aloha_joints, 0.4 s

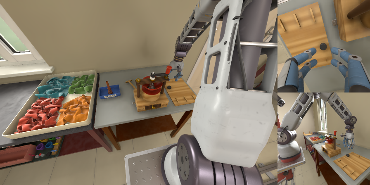R joints 21 34 102 0 44 -97, 817 -199 123, 0 0 -100, 25 97 0, 38, tips 19 -27 146, 18 27 147, -18 27 147, -18 -27 147. Torso joints 372. Camera 304 174 583, 67 -14 -73, -21 -98 0
[0.365, 0.599, 1.785, 0.002, 0.764, -1.684, 0.30, 0.019, -0.027, 0.146, 0.018, 0.027, 0.147, -0.018, 0.027, 0.147, -0.018, -0.027, 0.147, 0.372]

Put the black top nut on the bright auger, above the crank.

[0.369, 0.693, 1.795, 0.002, 0.658, -1.847, 0.30, 0.019, -0.026, 0.146, 0.018, 0.028, 0.147, -0.018, 0.027, 0.147, -0.018, -0.026, 0.147, 0.372]
